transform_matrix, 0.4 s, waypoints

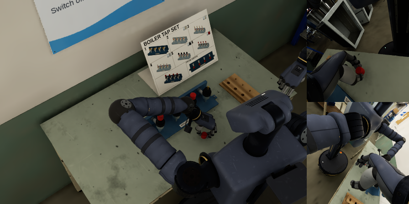R 230 -330 1092, 0 0 -100, -34 94 0, 53, tips 15 13 124, 24 81 125, 6 81 125, -10 40 66, -22 39 60. L 318 -25 848, 0 0 -100, 54 84 0, 20, tips 15 -28 124, 24 -63 126, 6 -63 125, -10 -40 62, -21 -40 56. Base. Camera -253 512 2139, 53 -25 -81, -43 -90 0
right matrix: -0.940 -0.340 -0.002 0.230 -0.340 0.940 0.003 -0.330 0.001 0.004 -1.000 1.092; gripper: 0.053; thumb: 0.015 0.013 0.124; index: 0.024 0.081 0.125; middle: 0.006 0.081 0.125; ring: -0.010 0.040 0.066; little: -0.022 0.039 0.060
left matrix: -0.842 0.539 0.005 0.318 0.539 0.842 -0.001 -0.025 -0.005 0.002 -1.000 0.848; gripper: 0.020; thumb: 0.015 -0.028 0.124; index: 0.024 -0.063 0.126; middle: 0.006 -0.063 0.125; ring: -0.010 -0.040 0.062; little: -0.021 -0.040 0.056
base: 0.000 0.000 0.000

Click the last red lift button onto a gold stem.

right matrix: -0.940 -0.340 -0.003 0.230 -0.340 0.940 0.003 -0.330 0.001 0.004 -1.000 1.092; gripper: 0.054; little: -0.021 0.039 0.060
left matrix: -0.842 0.539 0.004 0.384 0.539 0.842 0.000 -0.065 -0.004 0.002 -1.000 0.915; gripper: 0.005; thumb: 0.017 -0.051 0.116; index: 0.022 -0.049 0.121; middle: 0.006 -0.054 0.121; ring: -0.010 -0.041 0.057; little: -0.021 -0.041 0.053
